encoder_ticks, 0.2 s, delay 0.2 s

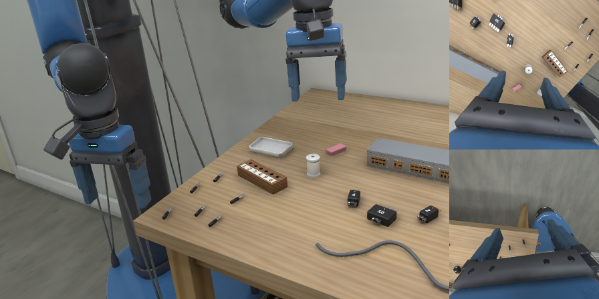R joints 20 -2 110 0 -106 -138, 405 -333 110, 4 -1 -100, -88 -47 -3, 94. L joints -19 20 97 1 -111 139, 531 53 190, 8 -5 -100, -87 -50 -4, 74. Torso joints 770. Camera 1086 -644 539, -69 57 -45, 67 73 -12
2275,2022,3304,2049,844,481,94,1830,2272,3148,2065,785,3634,74,770

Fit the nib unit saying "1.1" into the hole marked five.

2274,2022,3304,2049,845,481,94,1736,2102,3284,2134,1005,3749,17,770
